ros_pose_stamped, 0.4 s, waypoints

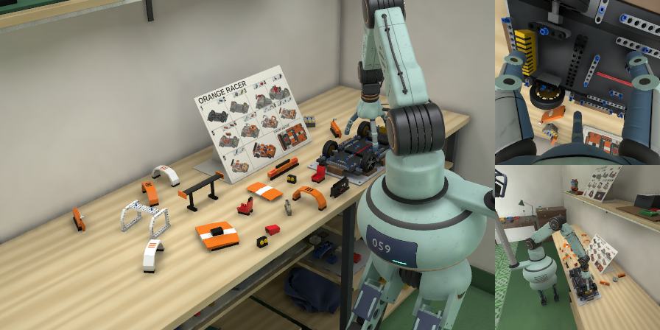R -452 -380 54, -17 -7 -98, 95 -26 -15, 142, tips 0 -86 145, 73 42 146, -71 41 147. Base. Camera 1217 626 928, -64 -62 -45, -67 74 -5
pose: {position: {x: -0.4521, y: -0.3800, z: 0.0539}, orientation: {x: -0.789, y: -0.608, z: 0.087, w: 0.025}}
gripper: {position: 0.1421}
thumb: {thumb_x: 0.0000, thumb_y: -0.0864, thumb_z: 0.1448}
index: {index_x: 0.0727, index_y: 0.0416, index_z: 0.1460}
middle: {middle_x: -0.0709, middle_y: 0.0413, middle_z: 0.1465}
base: {forward: 0.0000, left: 0.0000, turn_left: 0.000}

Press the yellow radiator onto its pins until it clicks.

pose: {position: {x: -0.4477, y: -0.3810, z: 0.0388}, orientation: {x: -0.792, y: -0.607, z: 0.065, w: -0.007}}
gripper: {position: 0.1380}
thumb: {thumb_x: 0.0000, thumb_y: -0.0717, thumb_z: 0.1499}
index: {index_x: 0.0680, index_y: 0.0429, index_z: 0.1468}
middle: {middle_x: -0.0708, middle_y: 0.0413, middle_z: 0.1466}
